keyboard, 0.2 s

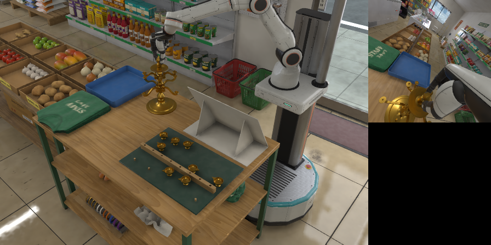R -149 908 1767, -1 100 0, -55 0 84, 13, tips 21 42 177, 23 89 179, 9 63 98, -14 58 88, -31 57 79. Base. Camera 2041, -1 61 79, 100 1 0

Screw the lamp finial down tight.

> z6 thumb -3 -10 1 index 0 10 2
